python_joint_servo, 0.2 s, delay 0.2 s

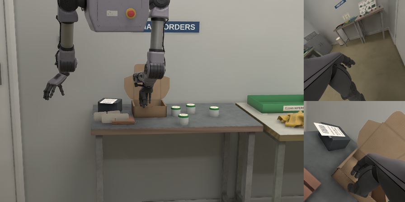R joints -12 -4 91 -6 -42 4, 401 -247 81, 0 0 -100, 100 -4 0, 24, tips 15 27 124, 22 66 125, 5 66 125, -13 67 121, -32 67 110. L joints 17 1 78 146 104 -68, 478 280 151, 13 1 -99, 44 -90 4, 96, tips 15 12 123, 26 -105 124, 5 -106 125, -16 -106 122, -40 -102 103. Torso joints 754. Base. Camera -2014 409 671, 94 -28 -22, -28 -96 1
right.servo_j([-0.212, -0.076, 1.594, -0.110, -0.732, 0.062])
right.gripper.move(0.024)
right.move_thumb(0.015, 0.027, 0.124)
right.move_index(0.022, 0.066, 0.125)
right.move_middle(0.005, 0.066, 0.125)
right.move_ring(-0.013, 0.067, 0.121)
right.move_little(-0.032, 0.067, 0.110)
left.servo_j([0.301, 0.013, 1.364, 2.550, 1.807, -1.181])
left.gripper.move(0.096)
left.move_thumb(0.015, 0.012, 0.123)
left.move_index(0.026, -0.105, 0.124)
left.move_middle(0.005, -0.106, 0.125)
left.move_ring(-0.016, -0.106, 0.122)
left.move_little(-0.040, -0.102, 0.103)
torso.move(0.754)
base.move(0.000, 0.000, 0.000)

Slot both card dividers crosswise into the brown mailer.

right.servo_j([-0.298, -0.073, 1.756, -0.183, -0.829, 0.188])
right.move_thumb(0.015, 0.028, 0.124)
right.move_index(0.022, 0.066, 0.126)
right.move_middle(0.005, 0.065, 0.125)
right.move_ring(-0.013, 0.066, 0.121)
right.move_little(-0.032, 0.068, 0.110)
left.servo_j([0.300, 0.012, 1.365, 2.549, 1.807, -1.181])
